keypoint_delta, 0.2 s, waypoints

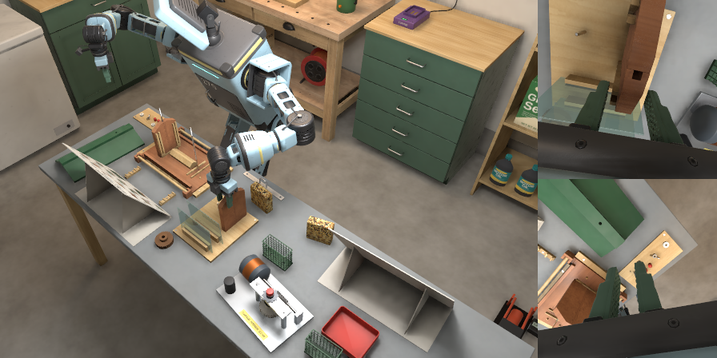R -736 1123 1732, 0 100 0, -26 0 97, 19. L -198 1273 1131, 0 100 -1, 74 -1 -67, 42. Base. Camera 1440, -2 72 70, 100 3 0

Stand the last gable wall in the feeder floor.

R500500500 L500500500476500522525500478 B500500500
